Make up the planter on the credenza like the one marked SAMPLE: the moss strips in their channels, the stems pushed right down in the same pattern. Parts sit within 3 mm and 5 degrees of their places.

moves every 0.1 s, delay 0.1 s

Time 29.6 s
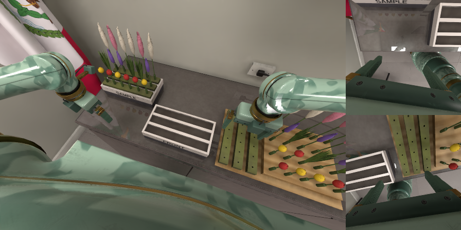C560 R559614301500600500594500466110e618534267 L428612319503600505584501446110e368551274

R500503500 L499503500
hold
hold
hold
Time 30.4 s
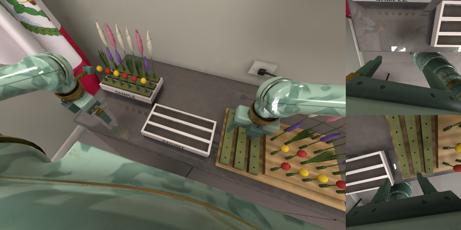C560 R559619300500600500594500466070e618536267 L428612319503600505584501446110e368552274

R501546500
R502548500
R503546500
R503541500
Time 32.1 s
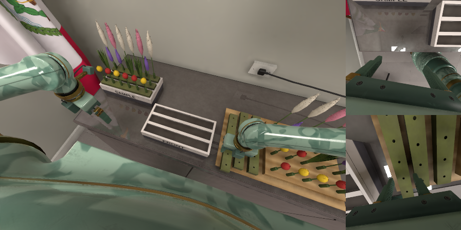C560 R559652292499600500594501466050e615559264 L428612319503600505584501446110e367552274

hold
R500501499
R500503500
R500504500
R500504500500500499500
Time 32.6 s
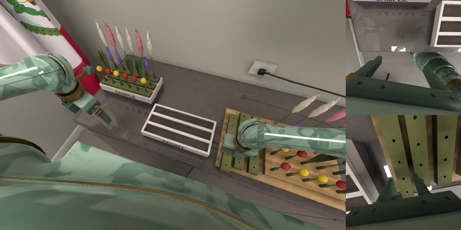C560 R560652292499600500594501466050e615559264 L428612319503600505584501446110e367552274

R500504500
R500504500
R500505500
R500500500
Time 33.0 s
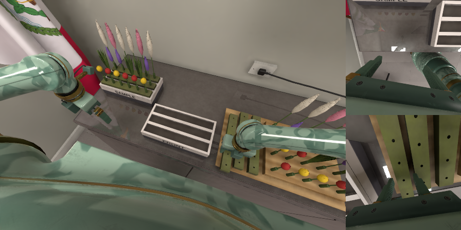C560 R560654292500600500594500466050e614560265 L428612319503600505584501446110e368552274

hold
hold
hold
hold
hold
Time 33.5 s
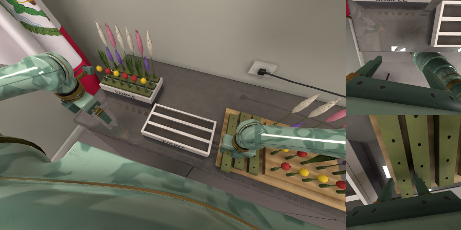C560 R560654292500600500594500466050e614560265 L428612319503600505584501446110e368552274

R500499499
R500493499
R500488500
R500491500
hold
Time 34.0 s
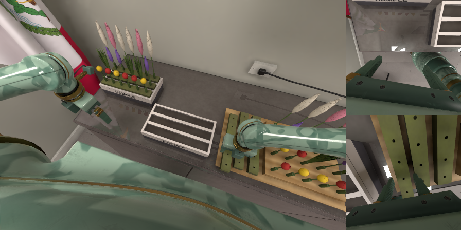C560 R560651292500600500594500466050e615559264 L428612319503600505584501446110e367552274

hold
hold
R500501500
R500504500
R500505500
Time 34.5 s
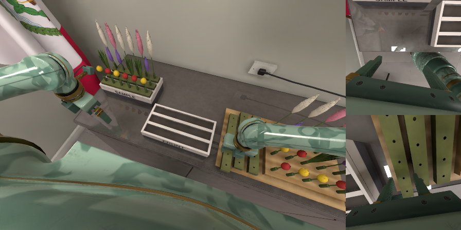C560 R560651292500600500594500466050e615558264 L428612319503600505584501446110e368552274

R500505500
R500504500
R500504500
R500505500
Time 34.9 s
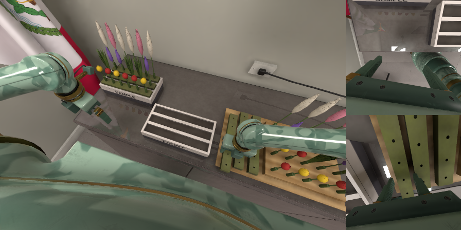C560 R560653292500600500594500466050e615560264 L428612319503600505584501446110e367552274

R500505499
R500500500
hold
R500500500
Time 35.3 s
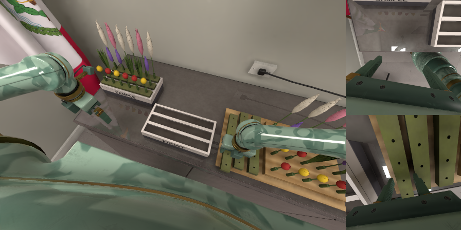C560 R560654292501600500594499466050e614560265 L428612319503600505584501446110e368552274

hold
hold
hold
R500493499
R500488499
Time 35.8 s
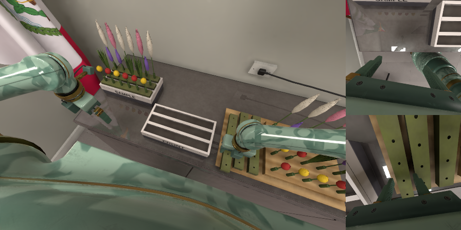C560 R560654292500600500594500466050e614560264 L428612319503600505584501446110e367552274

R500491500
hold
hold
hold
R500501499
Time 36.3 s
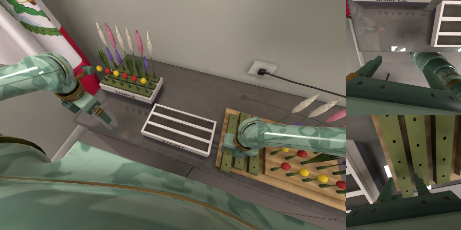C560 R560651292500600500594500466050e615558264 L428612319503600505584501446110e367552274

R500503499
R500505500
R500505500
R500505500
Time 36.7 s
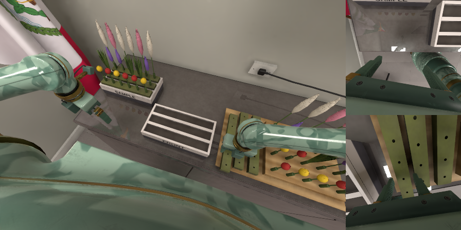C560 R560653292500600500594500466050e615559264 L428612319503600505584501446110e367552274

R500504500
R500504500
R500505500
R500500500
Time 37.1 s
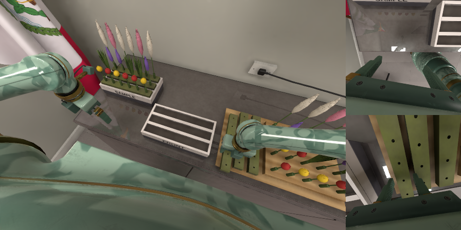C560 R560654292500600500594500466050e615561264 L428612319503600505584501446110e368552274

hold
hold
hold
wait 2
R500493499
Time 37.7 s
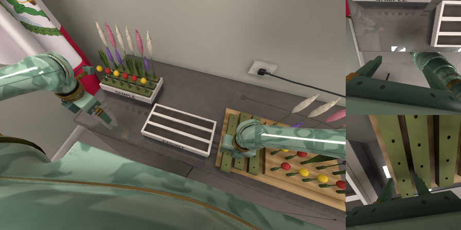C560 R560654292500600500594500466050e615561264 L428612319503600505584501446110e368552274

R500488499
R500491500
hold
hold
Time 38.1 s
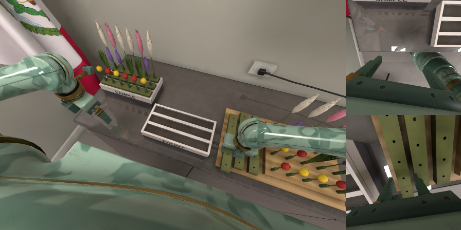C560 R560651292500600500594500467050e615559264 L428612319503600505584501446110e368552274

hold
R500501499
R500503499
R500505500
R500505500
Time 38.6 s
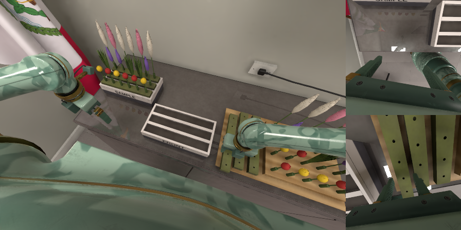C560 R560652292500600500594500466050e615559264 L428612319503600505584501446110e368552274

R500504500
R500504500
R500505500
R500505500
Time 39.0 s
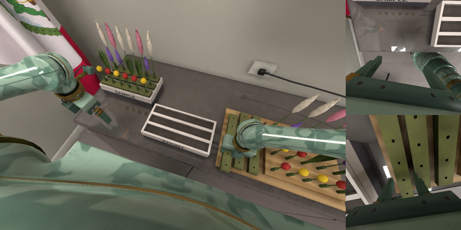C560 R560654292500600500594500466050e615560264 L428612319503600505584501446110e367552274

R500500500
hold
hold
hold
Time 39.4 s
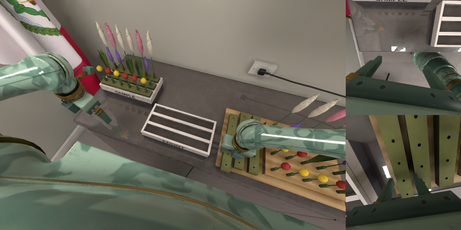C560 R560654292501600500594499466050e614561264 L428612319503600505584501446110e367552274

hold
hold
R500493499500500501500
R500488499
R500491500
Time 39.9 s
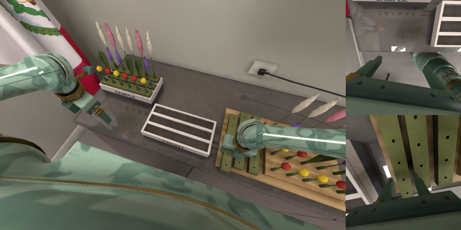C560 R560652292500600500594500466050e615560264 L428612319503600505584501446110e367552274

hold
hold
hold
R500501500500500500493
R499503500
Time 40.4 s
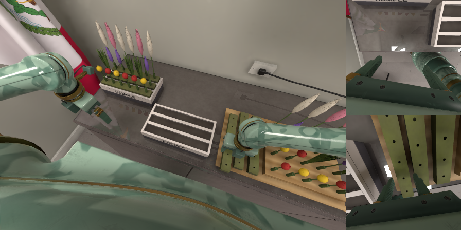C560 R560651292500600500594500466050e616559264 L428612319503600505584501446110e367552274

R499504500
R500505500
R500505500
R500504499
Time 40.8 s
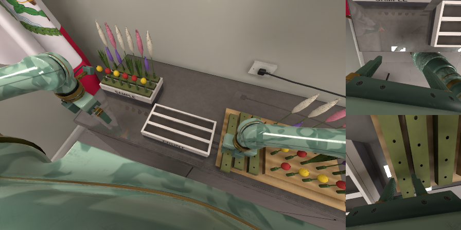C560 R559653292500600500594500466043e615560264 L428612319503600505584501446110e368552274

R500504499
R500505500
R499505500
R500504500
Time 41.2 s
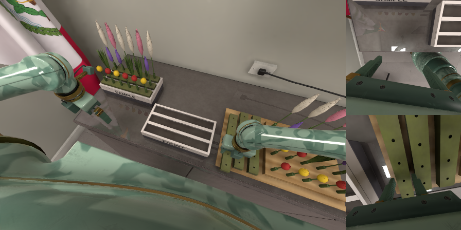C560 R559655292500600500594500466043e614561264 L428612319503600505584501446110e367552274

R500503500
hold
hold
hold
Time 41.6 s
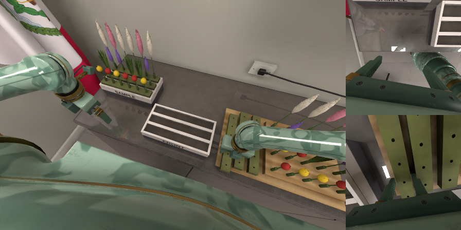C560 R559656292500600500594500466043e614562264 L428612319503600505584501446110e367552274

R500500499500500500486
hold
hold
hold
R500494500
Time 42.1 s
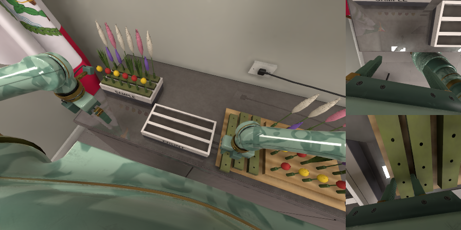C560 R559656292500600500594500466037e614562264 L428612319503600505584501446110e367552274

R500486500501500499500
R499476501502498499500
R497466503502493499500
R494465506501489499500
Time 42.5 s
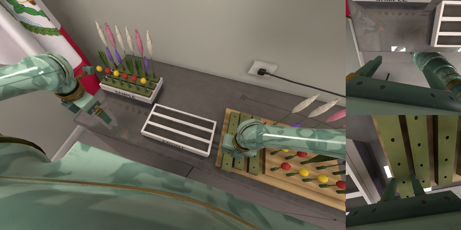C560 R559651292500600501595500468037e615559264 L428612319503600505584501446110e367552274

R491472509501485499500
R488480512502483499500
R486484514502482499500
R483487516502482499500
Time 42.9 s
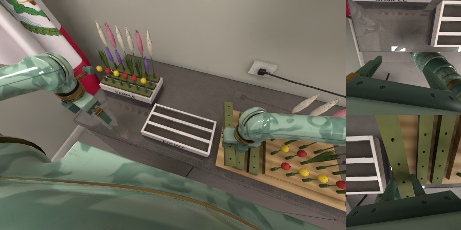C560 R556638296501600504599499488037e615552267 L428612319503600505584501446110e368552274

R481489519502482498500
R481492519502483498500
R480493519503483499500
R481494518503482499500
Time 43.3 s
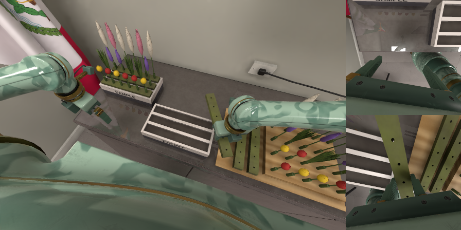C560 R548634304502600506599497516037e608549275 L428612319503600505584501446110e368552274

R483496516502482499500
R485498514502483499500
R486500513502483498500
R487501512502483498500
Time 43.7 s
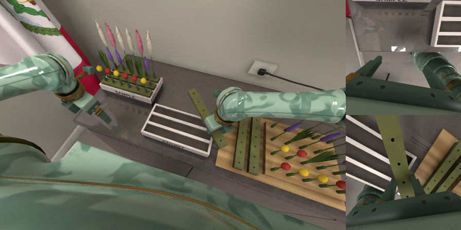C560 R539632312501599510589494545037e600550281 L428612319503600505584501446110e368552274

R488502512501482499500
R489502512501482499500
R490502512502483498500
R490503512502483498500
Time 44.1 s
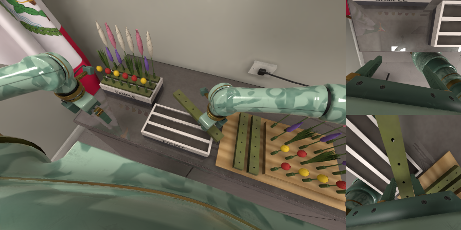C560 R534633317501599512575492565037e596551284 L428612319503600505584501446110e367552274

R490503512501483498500
R490503512501482498500
R490503512501482497500
R491503512501483497500
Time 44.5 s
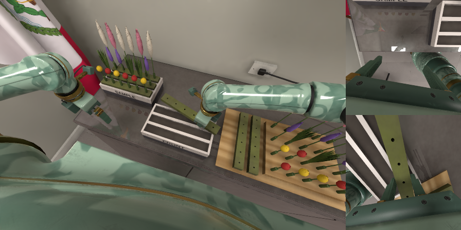C560 R530635322500599513555489583037e591553286 L428612319503600505584501446110e368552274

R491502510501485498500
R494502507501490499500
hold
R500499501500499500500
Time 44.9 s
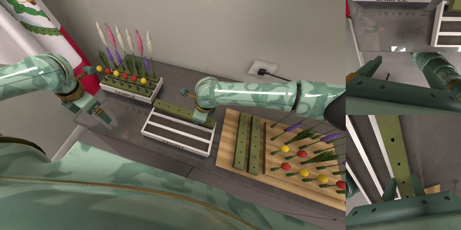C560 R526636327501599514535486593037e586555288 L428612319503600505584501446110e368552274

hold
hold
R499501499
R499503498500499501500
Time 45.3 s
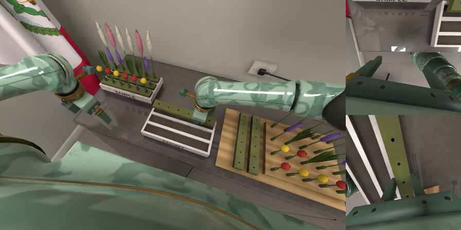C560 R526636327501599514534486593037e585555288 L428612319503600505584501446110e368552274

R499504498
R500505499
R500505499
R500504498
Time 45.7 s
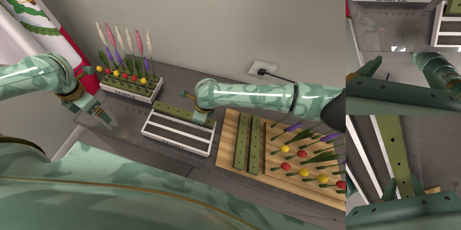C560 R526638327500599514533487593037e585556288 L428612319503600505584501446110e367552274

R501502496
R502501497496499501500
R502502499491499503500
R501503501489500504500
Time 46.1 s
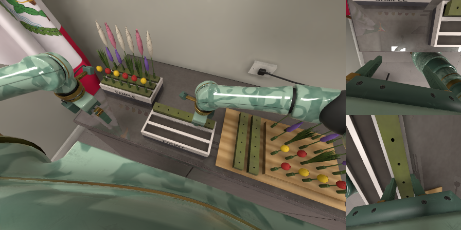C560 R526640326500599512532489594037e586557287 L428612319503600505584501446110e368552274

R500503501492500502500
R500504501496500499500
R500504500499500497500
R499504500
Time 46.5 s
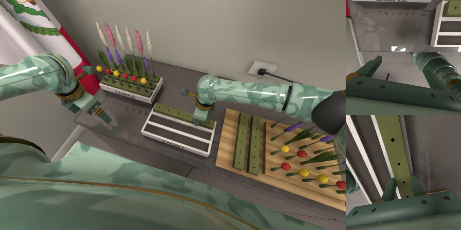C560 R527642326497600499533501595037e583559288 L428612319503600505584501446110e367552274

R499503500500500499500
hold
hold
R500499500500500500500
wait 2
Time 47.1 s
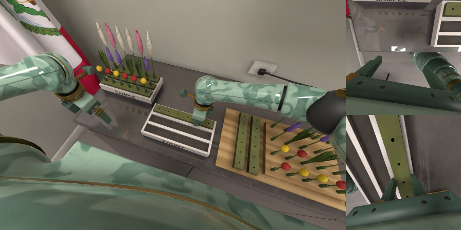C560 R526643326499600499533501595037e581559288 L428612319503600505584501446110e368552274

hold
hold
R500500500500500500510
R500500500500500500506
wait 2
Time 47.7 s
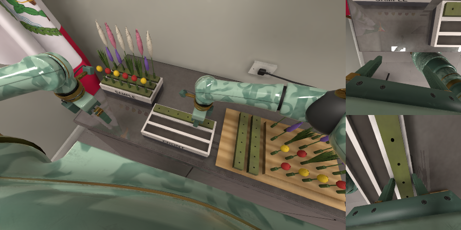C560 R526643327500600499533501595043e581559288 L428612319503600505584501446110e368552274

R500496499
R500488499
R502482498500503500500
R505479497500508500500
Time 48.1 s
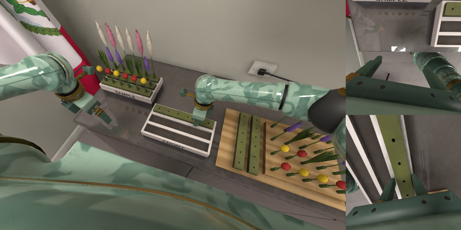C560 R526639326499600499533501594043e583556289 L428612319503600505584501446110e368552274

R507481495500513500500
R511487493500517500500
R514492491500518500500
R517494490500518500500
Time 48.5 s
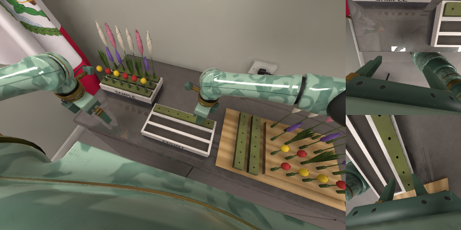C560 R529633324499600500549500587043e587552288 L428612319503600505584501446110e368552274

R519497488499517500500
R521499487499517500500
R522501486500518500500
R523503486500518500500
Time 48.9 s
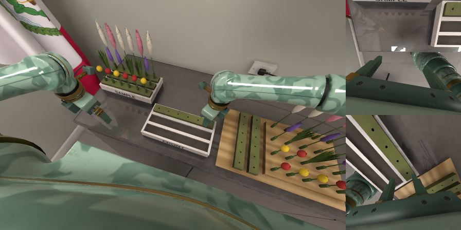C560 R538631319499600500571501570043e595549284 L428612319503600505584501446110e368552274

R525506484500517499500
R526509482500517499500
R526511482500517500500
R527514481499518500500
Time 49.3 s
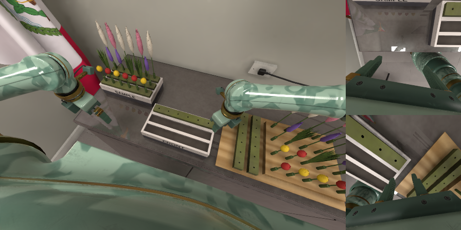C560 R549634313500600500587500549043e605548278 L428612319503600505584500446110e368552274

R527516480499518500500
R525516481500518500500
R523515483500517500500
R520515484500517500500
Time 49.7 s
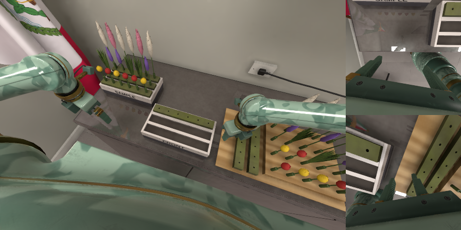C560 R560641304500600500597500523043e614551269 L428612319503600505584501446110e367552274

R518514486500517500500
R516512489500517500500
R514510491501518500500
R512510491500518500500
